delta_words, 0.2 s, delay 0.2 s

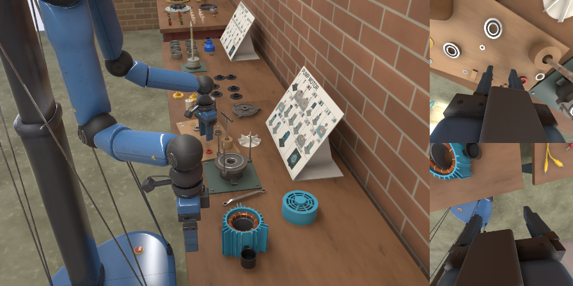R -71 681 667, 0 100 0, 8 0 -100, 94. L -54 856 1368, 0 100 0, 55 0 -83, 37. Base. Camera 906, -1 55 84, 100 2 0

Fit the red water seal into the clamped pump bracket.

R right 0 L right 1 up 17 near 38 cw 4 B500500500
